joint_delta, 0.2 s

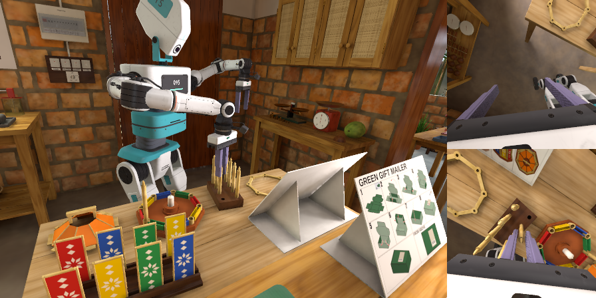R joints 92 36 -100 93 -89 81 68, 491 -169 137, 0 0 -100, -19 -98 0, 21. L joints -15 108 29 118 -68 93 -145, 350 375 300, 0 0 -100, 0 -100 0, 128. Torso joints 373. Base. Camera 837 -899 538, -40 85 -35, 90 44 6

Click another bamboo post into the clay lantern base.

R500500500500500500500479 B500500500
